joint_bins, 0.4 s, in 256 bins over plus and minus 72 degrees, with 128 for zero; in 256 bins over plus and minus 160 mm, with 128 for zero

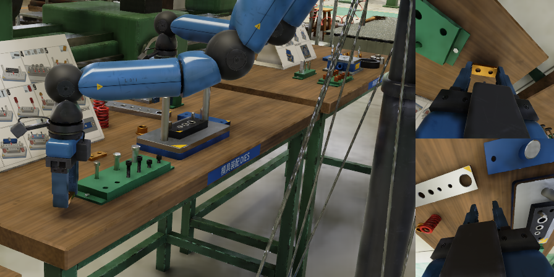R joints -4 21 71 0 -92 104, 567 -183 74, 2 0 -100, -99 17 -2, 35. L joints 33 22 64 0 -85 163, 484 478 36, 0 0 -100, -27 96 0, 56. Torso joints 801. Base. Camera -127 1456 529, 30 -90 -30, -94 -33 7

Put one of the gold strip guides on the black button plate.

128 128 128 128 128 128 95 120 118 155 128 112 88 124 128 128 128 128
